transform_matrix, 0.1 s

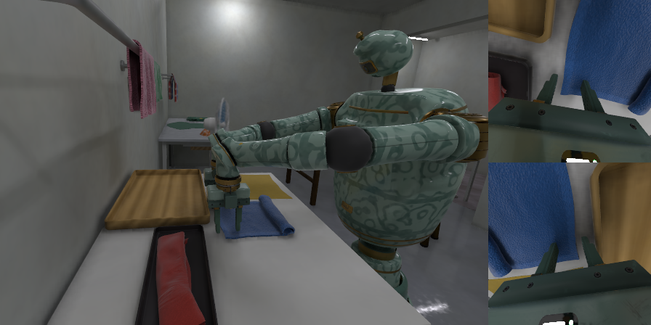R 569 -91 22, -3 1 -100, 100 0 -3, 45. L 573 63 22, -3 -1 -100, -100 -1 3, 45. Base. Camera 693 702 386, -23 -94 -26, -97 22 6
right matrix: -0.002 0.999 -0.033 0.569 1.000 0.002 0.007 -0.091 0.007 -0.033 -0.999 0.022; gripper: 0.045
left matrix: 0.012 -0.999 -0.035 0.573 -1.000 -0.012 -0.012 0.063 0.011 0.035 -0.999 0.022; gripper: 0.045
base: 0.000 0.000 0.000

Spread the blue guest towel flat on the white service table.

right matrix: -0.001 0.999 -0.034 0.570 1.000 0.002 0.008 -0.090 0.008 -0.034 -0.999 0.014; gripper: 0.044
left matrix: 0.013 -0.999 -0.037 0.573 -1.000 -0.012 -0.012 0.063 0.012 0.037 -0.999 0.014; gripper: 0.044
